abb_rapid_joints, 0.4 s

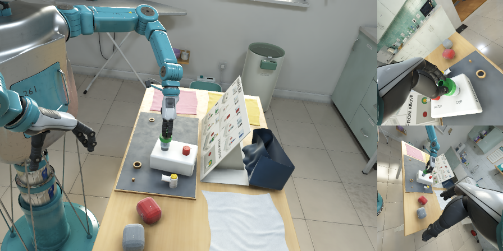R joints 66 55 -28 111 97 -94 -15, 426 -250 408, 0 0 -100, 44 90 1, 96, tips 15 -12 123, 21 106 124, 4 106 125. L joints 93 58 -111 102 99 -33 -24, 469 220 170, 0 2 -100, -49 87 2, 13, tips 15 -33 125, 24 -62 125, 6 -61 125. Torso joints 371. Camera 818 -625 871, -24 77 -59, 92 37 10
T_ROB_R: MoveAbsJ [65.6,55.3,-27.8,110.5,97.4,-94.4,-14.6], vmax, fine, tool0;
T_ROB_R: g_MoveTo 96.0;
T_ROB_R: Set_thumb [15.0,-12.0,123.1];
T_ROB_R: Set_index [21.2,105.7,124.2];
T_ROB_R: Set_middle [4.1,106.3,125.3];
T_ROB_L: MoveAbsJ [92.8,57.7,-111.3,102.4,98.6,-33.5,-24.3], vmax, fine, tool0;
T_ROB_L: g_MoveTo 13.3;
T_ROB_L: Set_thumb [15.4,-33.2,124.5];
T_ROB_L: Set_index [23.7,-61.7,124.9];
T_ROB_L: Set_middle [6.2,-61.3,124.7];
Set_torso [370.6];

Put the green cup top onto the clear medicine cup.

T_ROB_R: MoveAbsJ [65.8,55.2,-27.8,110.4,97.4,-94.5,-14.6], vmax, fine, tool0;
T_ROB_L: MoveAbsJ [82.3,47.7,-94.7,80.4,121.6,-64.6,-80.9], vmax, fine, tool0;
T_ROB_L: g_MoveTo 0.0;
T_ROB_L: Set_thumb [14.0,-50.1,119.1];
T_ROB_L: Set_index [22.1,-53.9,121.9];
T_ROB_L: Set_middle [5.9,-52.9,122.1];
Set_torso [369.6];
